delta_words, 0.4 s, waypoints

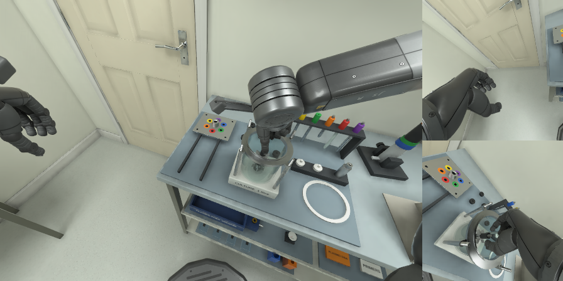R 159 340 295, 19 97 -12, 35 5 94, 14, tips 15 27 124, 16 67 126, 7 44 74, -10 40 66, -21 40 59. L -320 245 218, 0 100 0, 30 0 -95, 39, tips 15 -20 125, 21 -74 126, 4 -74 125, -12 -75 122, -27 -77 109. Base. Head -13 41. Camera 1302, 2 74 67, 100 -3 0

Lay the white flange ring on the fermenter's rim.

R up 76 near 1 close 1t501500500i500500500m500500500r500500500l500499501 L right 0 open 1t500500500i500500500m500500500r500500500l500500500 B500500500 E501500
